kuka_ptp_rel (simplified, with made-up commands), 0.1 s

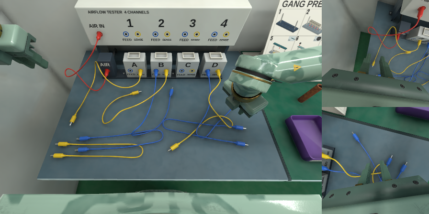R joints 109 46 -121 128 -144 101 -64, 412 -253 78, 18 -31 -94, -88 -48 -1, 26. L joints 128 74 -114 123 111 -90 76, 468 338 213, 34 0 -94, -1 -100 0, 26. Torso joints 287. Base. Head 0 59. Camera 154 0 507, 51 0 -86, 0 -100 0

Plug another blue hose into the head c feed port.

R: PTP_REL {A1 -0.94, A2 0.43, A3 0.57, A4 0.85, A5 0.23, A6 1.46, A7 3.86}
